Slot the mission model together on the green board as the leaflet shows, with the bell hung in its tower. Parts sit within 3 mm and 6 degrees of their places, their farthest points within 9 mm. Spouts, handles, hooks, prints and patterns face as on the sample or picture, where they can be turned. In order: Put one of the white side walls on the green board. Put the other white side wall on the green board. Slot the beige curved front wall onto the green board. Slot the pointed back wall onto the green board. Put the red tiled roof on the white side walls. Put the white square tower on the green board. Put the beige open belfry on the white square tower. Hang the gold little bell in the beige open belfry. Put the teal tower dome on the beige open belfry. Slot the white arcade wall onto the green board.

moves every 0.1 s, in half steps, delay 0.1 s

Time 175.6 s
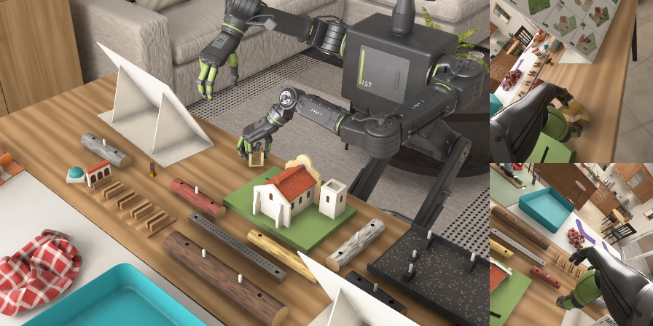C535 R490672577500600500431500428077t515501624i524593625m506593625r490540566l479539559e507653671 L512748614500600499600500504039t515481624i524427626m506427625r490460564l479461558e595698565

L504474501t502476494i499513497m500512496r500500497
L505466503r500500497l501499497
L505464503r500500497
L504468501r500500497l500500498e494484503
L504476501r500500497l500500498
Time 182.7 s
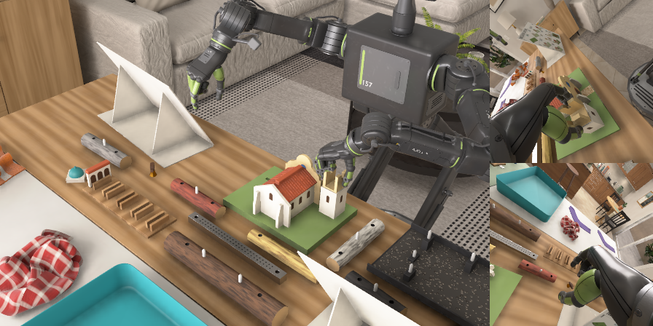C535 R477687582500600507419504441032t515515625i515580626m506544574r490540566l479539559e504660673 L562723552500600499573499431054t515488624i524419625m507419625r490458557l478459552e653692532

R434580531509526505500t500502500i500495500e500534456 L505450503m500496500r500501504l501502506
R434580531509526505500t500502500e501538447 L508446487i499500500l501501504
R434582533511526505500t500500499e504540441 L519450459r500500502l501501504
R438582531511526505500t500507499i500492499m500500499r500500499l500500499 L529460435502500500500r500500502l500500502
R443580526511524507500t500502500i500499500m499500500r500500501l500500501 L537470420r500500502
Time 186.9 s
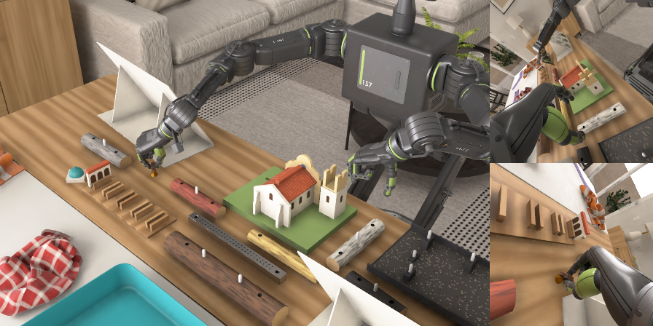C535 R436748599499597526400501492001t515534624i516556625m506544570r490540562l479540556e504686659 L577702516500600500573500431067t515494624i523412625m507412625r490460566l479461560e657682531

R545492476m500500497r500500497l500500498
R545480476
R543472478t502511497m500500497r500501497l500501498
R543468476
R541472476m500500497l500501498
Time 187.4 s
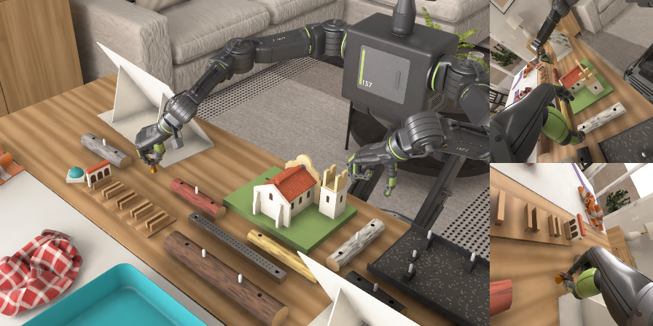C535 R436742599499597526400501492001t515534624i516556625m506544566r491541558l479540553e504683661 L577702516500600500573500431067t515494624i523412625m507412625r490460566l479461560e657682531

R543482476m500501498r499501499e524504438
R541494478
R541500478
Rm500500499r500502499l500501499
hold
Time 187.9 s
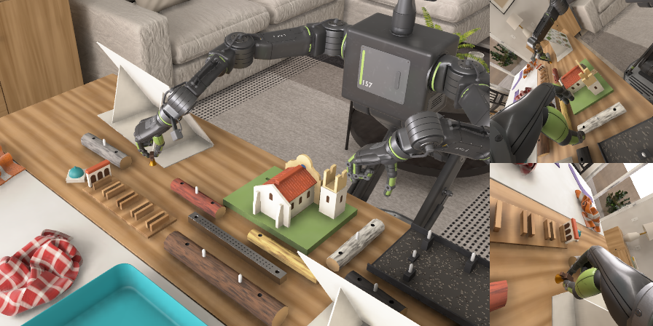C535 R436738599499597526400501491002t515534624i516556625m506545563r490543556l478542551e504680661 L577702516500600500573500431067t515494624i523412625m507412625r490460566l479461560e657682531

hold
hold
R540508480
R538508483
hold
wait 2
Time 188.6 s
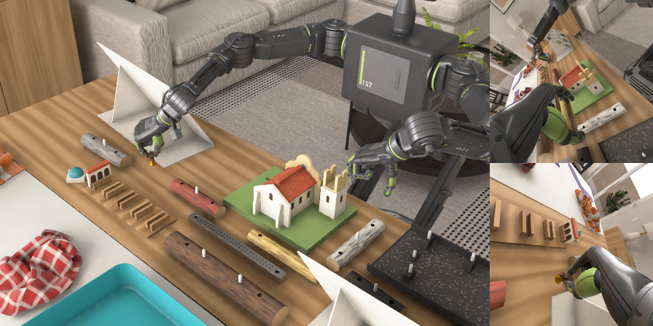C535 R435738600499597526400501491002t515534624i516556625m506545563r490543556l478542550e504680661 L577702516500600500573500431067t515494624i523412625m507412625r490460566l479461560e657682531

R549488477
R561470475
R584462468500482500500
R604466461500480500500
R613470458500480498500
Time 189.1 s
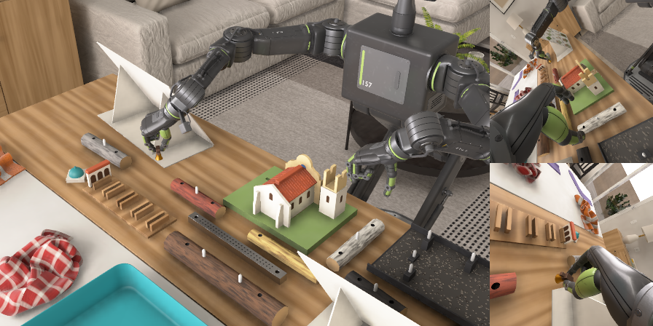C535 R445730596497597525401500487002t515534624i516556625m506545563r490543556l478542550e503676665 L577702516500600500573500431067t515494624i523412625m507412625r490460566l479461560e657682531

R615472458500480498500e514492456
R613474458500480498500e517486447
R611472458500482498500
R610472461500484498500
R606472463500484500500
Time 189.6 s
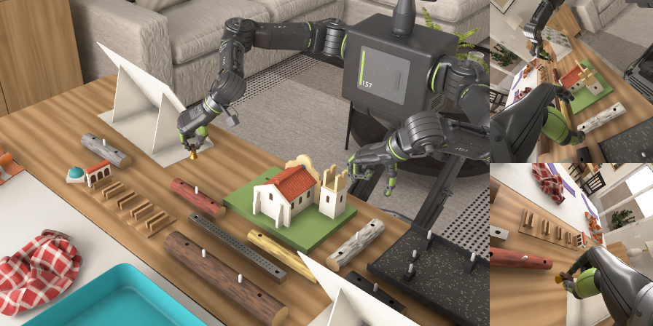C535 R474722585493597524404500471002t515534624i516556625m506545563r490543556l478542550e504669664 L577702516500600500573500431067t515494624i523412625m507412625r490460566l479461560e657682531

R602472466500484500500
R604470463502484498500e527494434
R602470464502486498500e532490427
R602470464500486500500e535490429
R604472465500484500500e537494430
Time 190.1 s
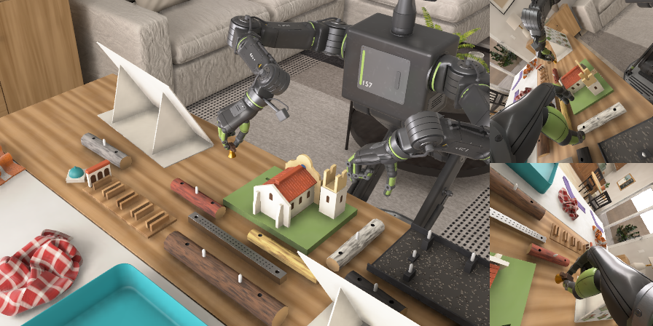C535 R501713575488597523410499457002t515534624i516556625m506545563r490543556l478542550e509664653 L577702516500600500573500431067t515494624i523412625m507412625r490460566l479461560e657682531

R604472465500484500500e541494430
R602472466502484498500
R602470466502486498500
R602470466502486500500
R602470466500484500500
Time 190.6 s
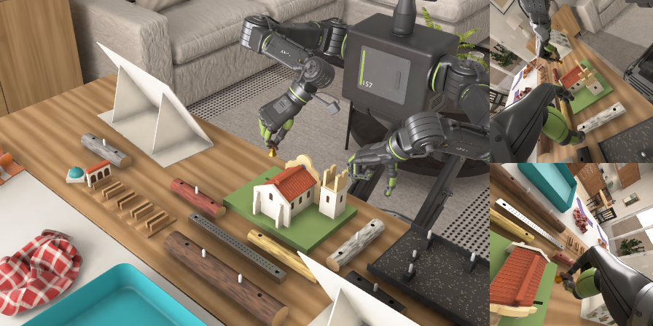C535 R528705564485596522417500445002t515534624i516556625m506545563r490543556l478542550e520658639 L577702516500600500573500431067t515494624i523412625m507412625r490460566l479461560e657682531

R602472466500484500500e560496437
R602476466500484500500e566496438
R601482468502486500500e568502440
R597494470502486500500e565512445
R579512475500488500500
